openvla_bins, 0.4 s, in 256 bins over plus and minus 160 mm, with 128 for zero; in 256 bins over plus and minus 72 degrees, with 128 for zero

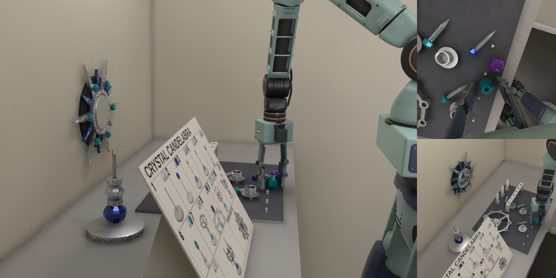R 185 123 1378, -2 97 23, 93 -7 35, 53. Base. Camera 1268, 2 -97 -23

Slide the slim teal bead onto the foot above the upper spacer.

128 128 128 128 128 128 53 128 128 128
